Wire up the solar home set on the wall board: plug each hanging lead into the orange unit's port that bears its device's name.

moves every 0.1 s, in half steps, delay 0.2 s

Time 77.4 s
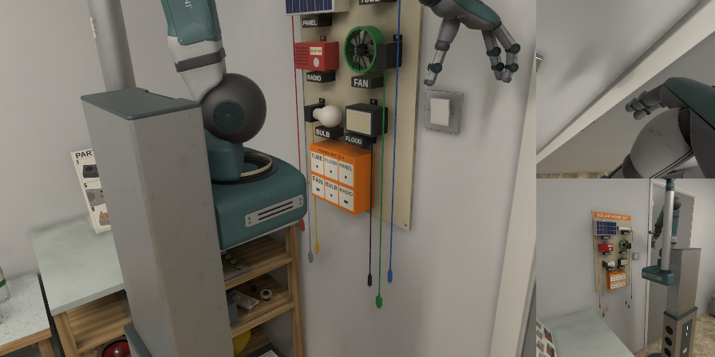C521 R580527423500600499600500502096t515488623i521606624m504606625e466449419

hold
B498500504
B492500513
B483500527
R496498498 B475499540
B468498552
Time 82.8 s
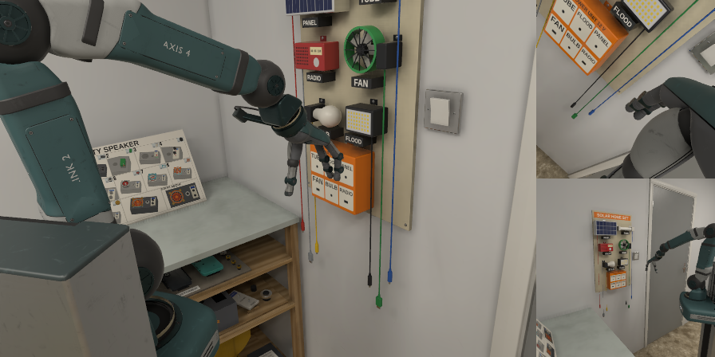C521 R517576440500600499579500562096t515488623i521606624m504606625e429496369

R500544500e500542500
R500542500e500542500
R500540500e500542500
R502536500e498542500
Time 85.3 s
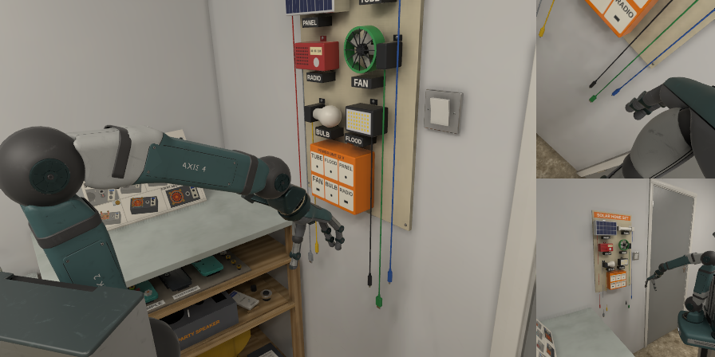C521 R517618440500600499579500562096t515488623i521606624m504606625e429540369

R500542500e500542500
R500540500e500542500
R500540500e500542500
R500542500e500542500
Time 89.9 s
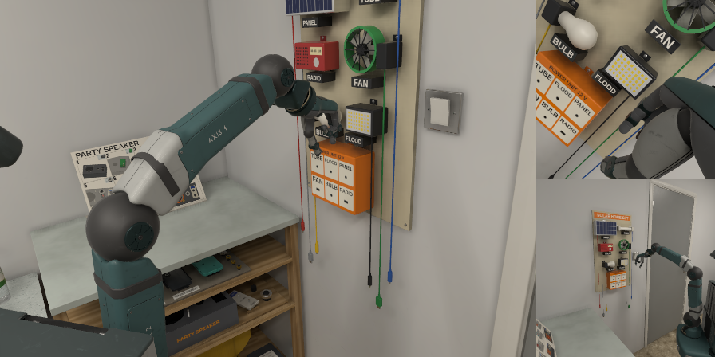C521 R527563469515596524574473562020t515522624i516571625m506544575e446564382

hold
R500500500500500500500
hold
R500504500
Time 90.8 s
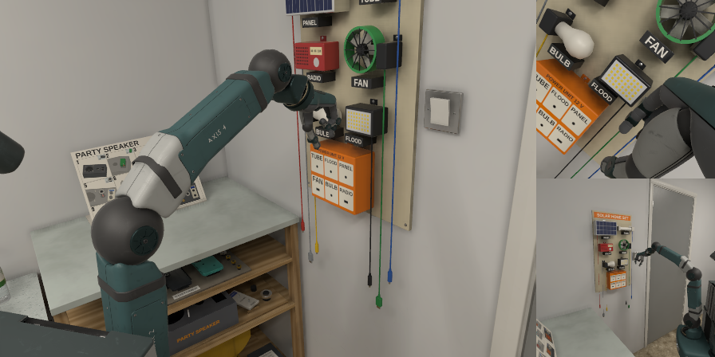C521 R527563470516595525573471562020t515522624i516571625m506544575e446568382

R500540500e500544500
R500528500e504542506
R500512500
hold
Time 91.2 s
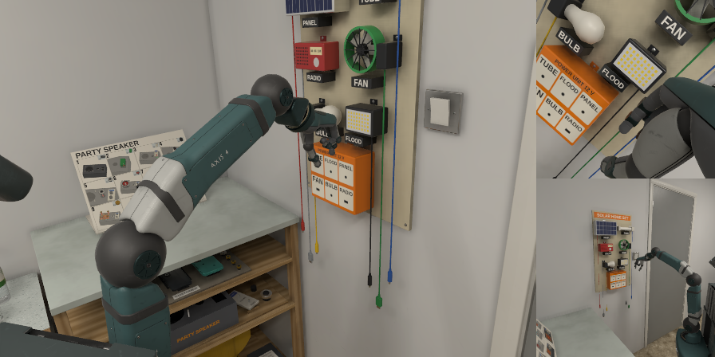C521 R527573470516595525573471562020t515522624i516571625m506544575e445577382

hold
hold
hold
R508518502496496496500
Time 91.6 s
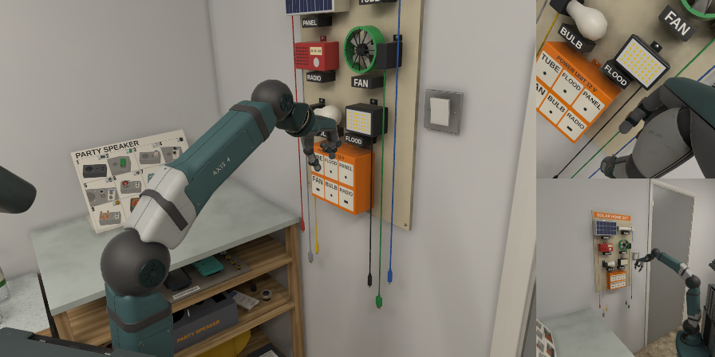C521 R527575470516595525573471562020t515522624i516571625m506544575e446580382

R518538506490492492500
R528556509486488486500
R532568511482484484500
R536578511480482482500
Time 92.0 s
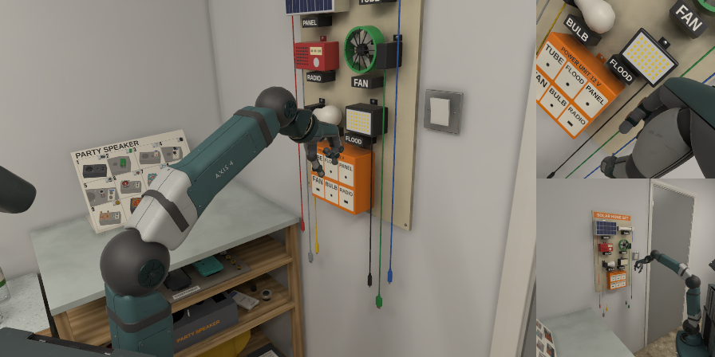C521 R529580470519596521570471566020t515522624i516571625m506544575e446580382

R540586513478480480500
R540588513476478480500
R540588513476478480500
R542590513478478480500
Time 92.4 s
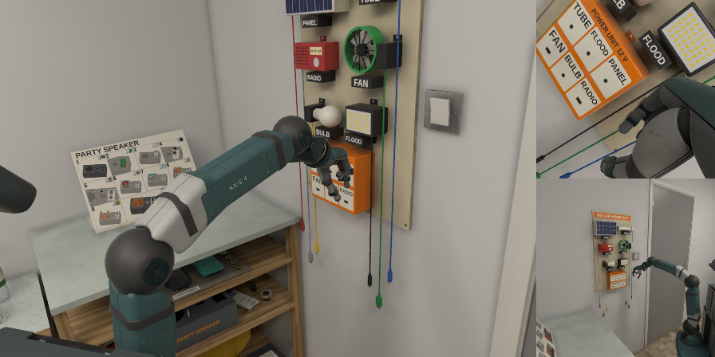C521 R537597473530595510556474579020t515522624i516571625m506544575e447580383

R540590513478480480500
R540590513478478480500
R542590513478478480500
R542590513478478480500
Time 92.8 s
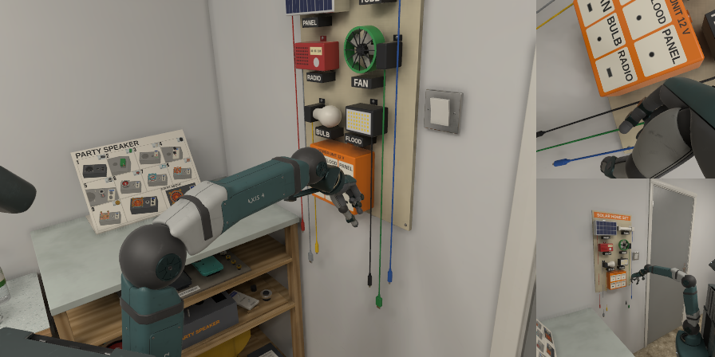C521 R548618475544590499537483591020t515522624i516571625m506544575e452581388

R540588513478478480500
R534578511482480482500
R528566509484484484500
R522550508488488488500
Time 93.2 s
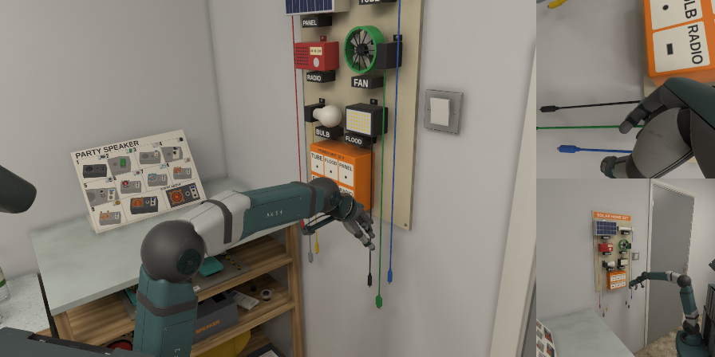C521 R557635478557582493521494598020t515522624i516571625m506544575e459582394

R516536506492490492500
R508518504496494496500
R502506502498498498500
hold
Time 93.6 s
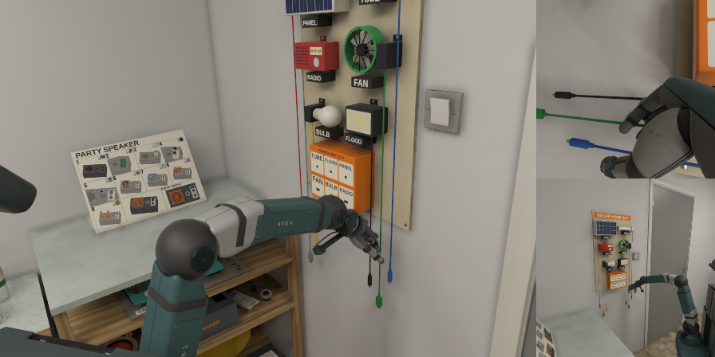C521 R560643479562578491514500599020t515522624i516571625m506544575e462584396

hold
R502512502t500505500i499495500
R506526504
R516542506500502500500t500505500i500495500
R522548508t500509498i501491498m500500499
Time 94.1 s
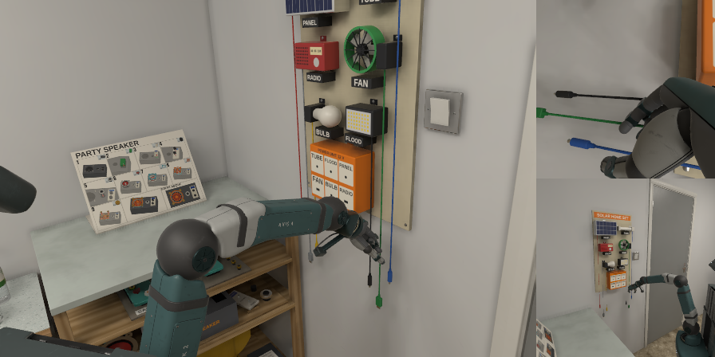C521 R561645479562578491514500599017t515524624i515569626m506544575e463584397

R522544506500502502500t500500499i500498500m500500499
R520530504500502500500t501508498i501491498m500500498
R518516500500502500500t500497501i500503501m500500501
R516510498500502500500m500500501
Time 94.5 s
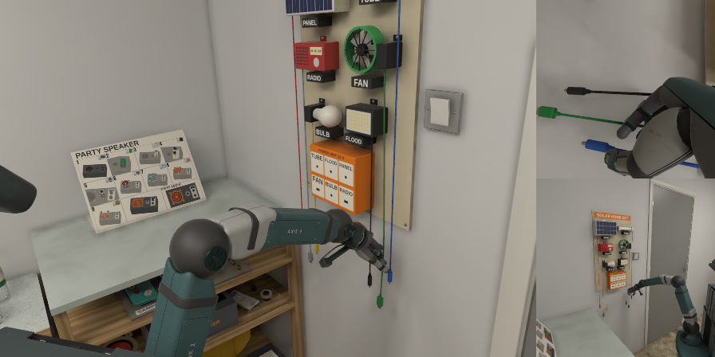C521 R564653481562578490515500599007t515531623i516562625m506544574e467586400

hold
Ri499502500
hold
hold
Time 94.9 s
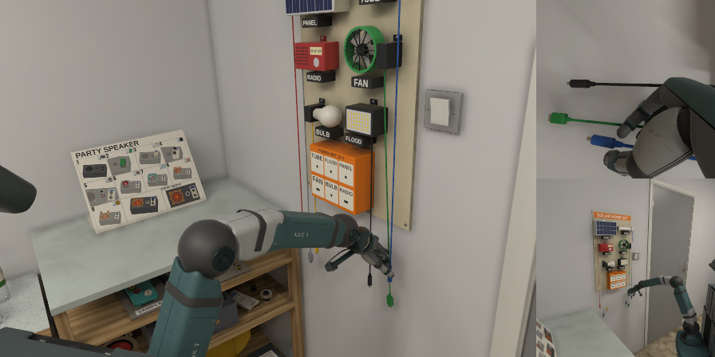C521 R567656480562578489516500599010t515529624i516564625m506544574e469587402

Ri500501500
hold
hold
hold
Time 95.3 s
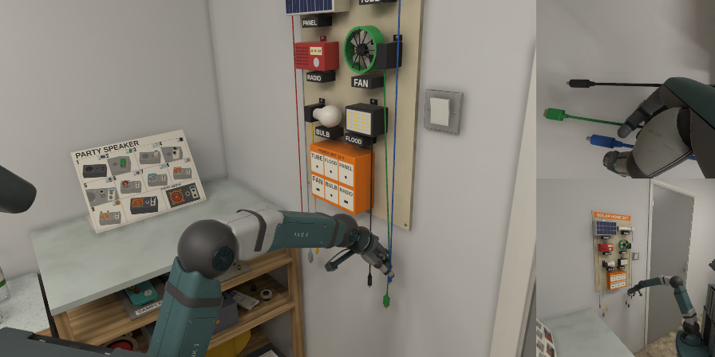C521 R567656480562578490516500599011t515528624i515565625m506544574e469587402

hold
hold
hold
hold
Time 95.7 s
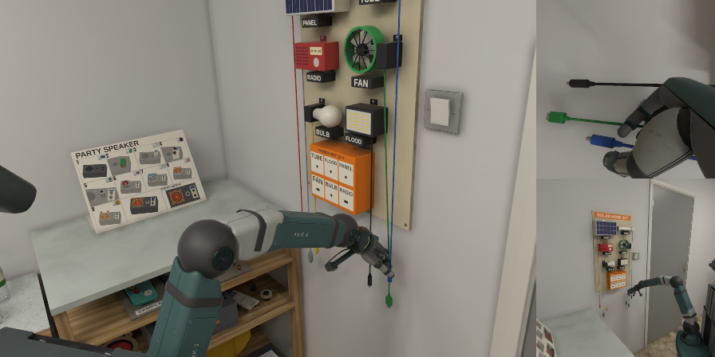C521 R567656480562578490516500599012t515528624i515565625m506544574e469587402

hold
hold
hold
hold
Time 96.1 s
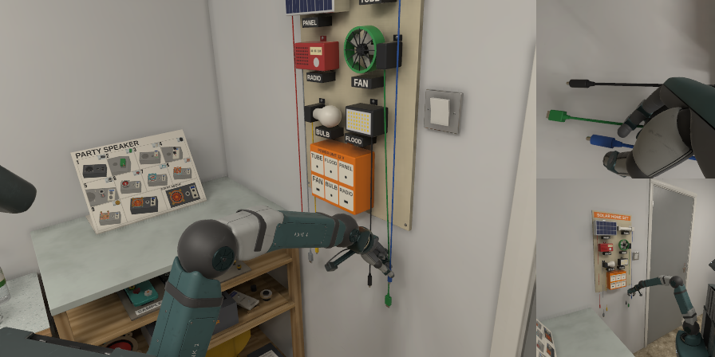C521 R567656480562578490516500599012t515528624i515565625m506544574e469587402

hold
hold
hold
R502500500t500505500i500496500
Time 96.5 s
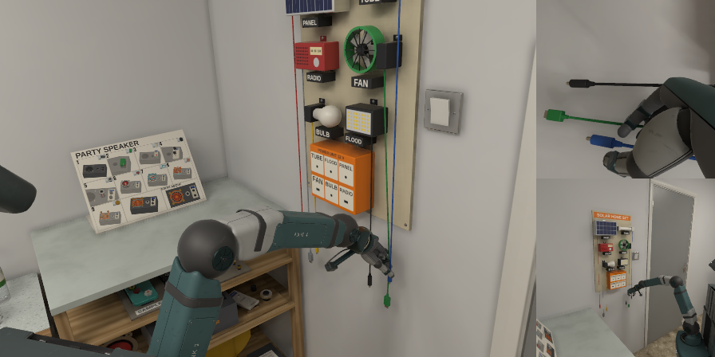C521 R567656480562578490516500599012t515528624i515565625m506544574e469587402

hold
Ri500496500
Rt500504500i500495500
Rt500504500
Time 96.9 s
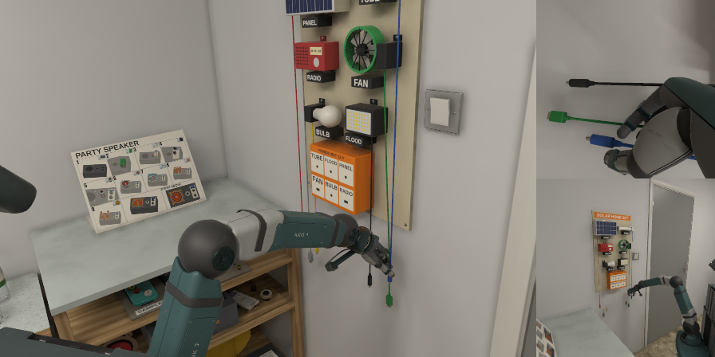C521 R568656480562578489516500599006t515532624i515562625m506544574e469587402

Rt500504500i501495500
Rt500504500i501495500
Rt500504500i501495500
Rt500501499i500498499
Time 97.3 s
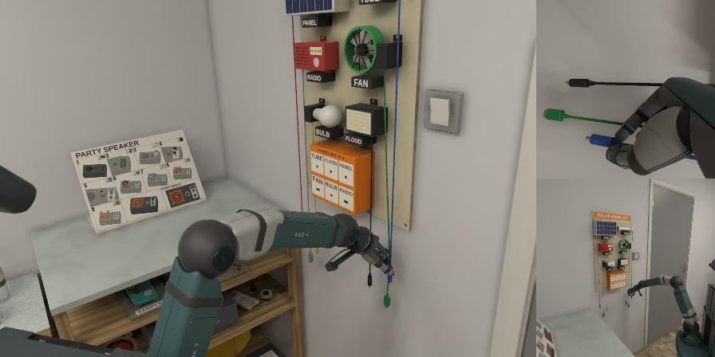C521 R568656480562578489516500599000t515536624i516558626m506544574e469587402

Rt501506498i501493498m500500498
Rt500509497i501491497m500500497
Rm500500497
Rm500500497
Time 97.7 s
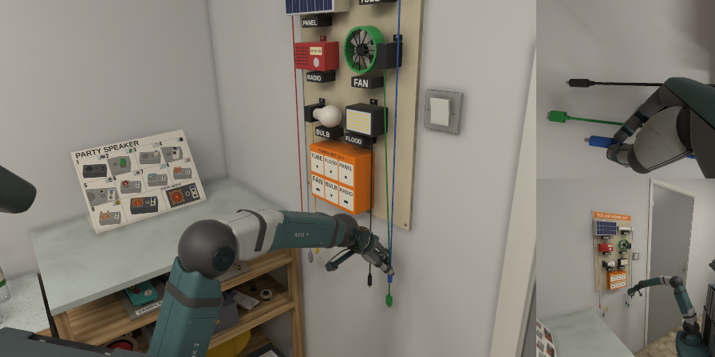C521 R568656480562578490516500599000t515537624i516555626m506544574e469587402

Rt501508498m500500497
Rm500500497
hold
Rm500500497
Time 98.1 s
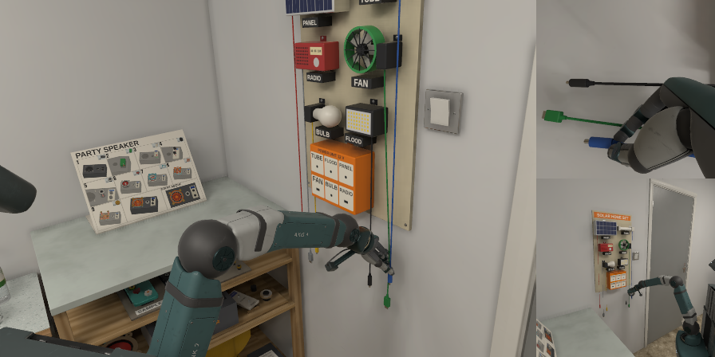C521 R568656480562578490516500599000t515538624i516555626m506544570e469587402

hold
hold
R486496492502500496500m500500497
R468490485506496492500
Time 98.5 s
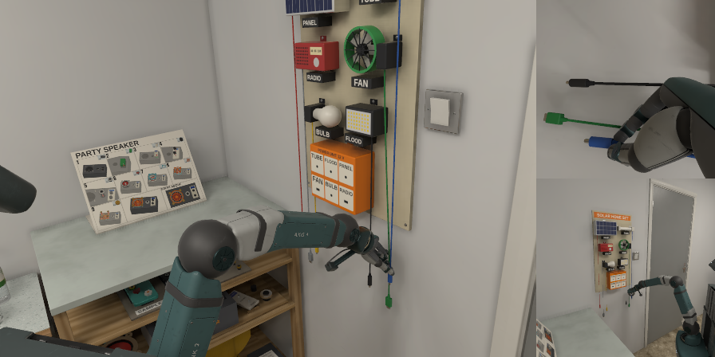C521 R568656480562578490516500599000t515538624i516555626m506544567e469587402

R446480479510494484500
R430476477514490476500
R418470484519486468500t501509497i501491497m500501499
R414464492523484462500t501510497i502490497
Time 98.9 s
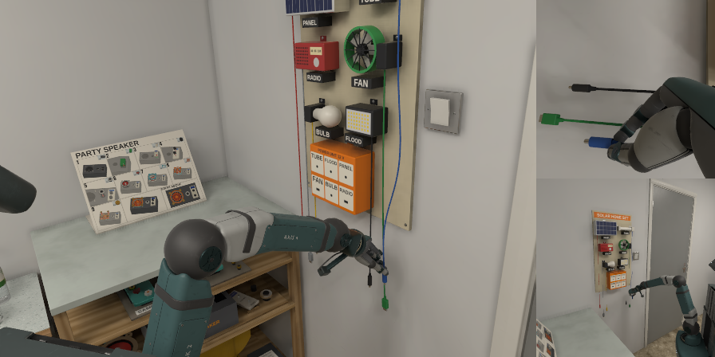C521 R560653477569573496513494599000t515538624i516555626m506544564e459583394

R420464506525484457500t501511497i502489496
R428464517527482455500
R437464527527484457500
R441462533527484457500
